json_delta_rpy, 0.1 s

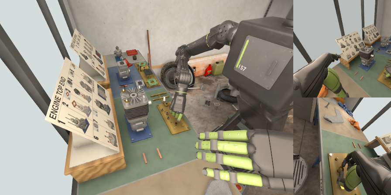R 307 -121 27, 0 1 -100, 62 78 0, 6, tips 18 31 107, 18 61 108, 6 44 65, -10 41 57, -21 41 52. L 411 231 359, 4 -51 -86, -88 38 -27, 96, tips 8 30 114, 22 -117 119, 4 -118 124, -14 -119 117, -38 -123 85. Base. Camera 610 320 623, -20 -73 -65, -95 30 -4

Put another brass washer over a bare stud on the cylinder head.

{"right": {"position": {"x": 1.4, "y": -0.6, "z": 20.6}, "grip": 0.00}}
